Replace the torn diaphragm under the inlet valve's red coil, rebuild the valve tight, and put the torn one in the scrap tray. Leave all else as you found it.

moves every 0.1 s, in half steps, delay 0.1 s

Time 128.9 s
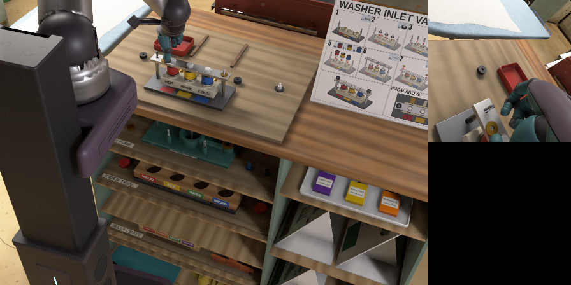C543 R473714570500600499480501598015t517526607i517568607m506543574r490541566l478540559e421599545

R501524498
hold
hold
hold
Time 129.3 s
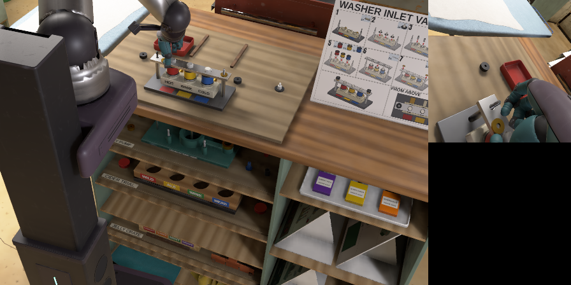C543 R473717570500600500480500598015t517525606i517568607m506543574r490541566l478540559e422602546

Rt500505500i500496501
hold
Ri500496501
Rt500502500i500496501
R501502496i500496501
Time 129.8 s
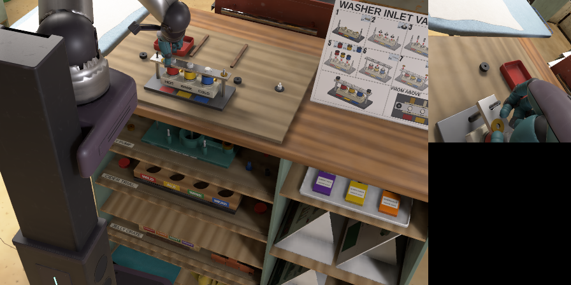C543 R473717570500600500480500598009t517530607i518564607m506543574r490541566l478540559e422602546

Rt500502500i500495501
Rt500503500i500495500
Rt500501500i500499500
Rt500501499i500498499
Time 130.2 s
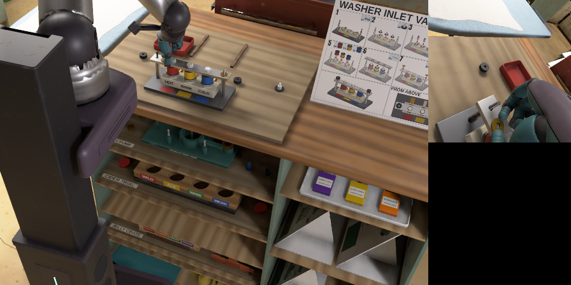C543 R473717570500600500480500598006t517531607i518561608m506543574r490541566l478540559e422602546

Rt501502498i501496498m500500497r500500497l501500498
hold
R501502496t500503498i501495498m500500497l501500497
Rm500500497r500500497
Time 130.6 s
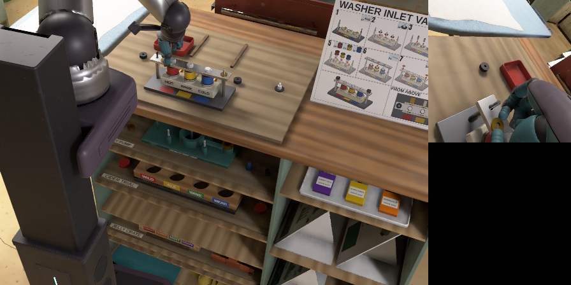C543 R473717570500600500480500598005t518532606i518561608m506543571r490541563l479540557e422602546

Rt500504498i501494498m500500497l500500498
Rt500505498m500500497r500500497l500500498
hold
Ri501493497m500500497r500501497l501501498
hold
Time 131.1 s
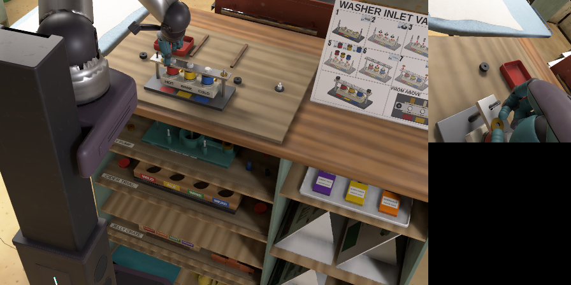C543 R473717570500600500480500598005t518532606i518561608m506543567r490540560l479540554e422602546

R501498496m500500497r500501497l500501498
R502492497
R507470500500498500500
R516452505500494500500m500501499r500501499l500501499e499472487
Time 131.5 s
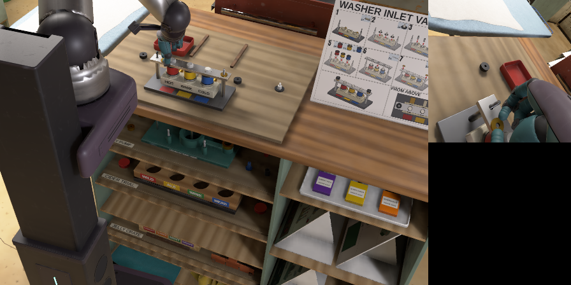C543 R473716570500600500479500598005t518532607i518561608m506543564r490541557l478541552e422601546

R531456512500492500500
R546474519500492500500
R558496525500494500500
R568510530500494500500
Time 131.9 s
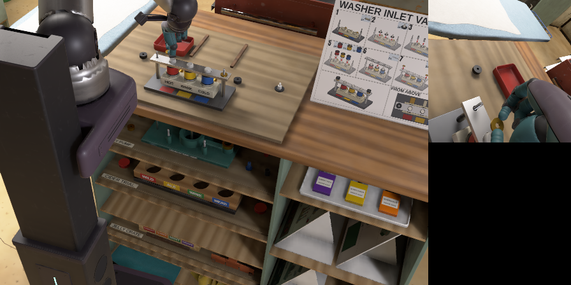C543 R479711573500600499476501597006t518532607i518561608m506544563r490542557l478542551e426599546

R572520533502492501500
R578530535502492501500
R588550540502490501500
R595568543501490498500e587590527
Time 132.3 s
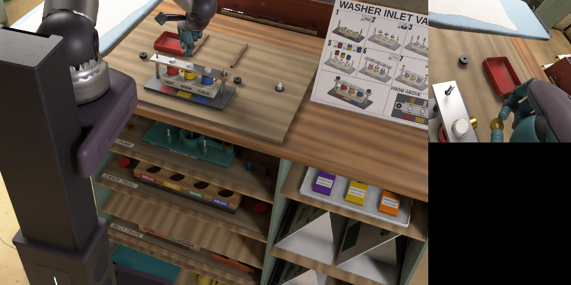C543 R491716579500600500471500596006t518532607i518561608m506544563r490542557l478542551e436607549

R601584545501488498500e595606523
R598590545501488498500
R586586538501488498500
R568576530503490500500
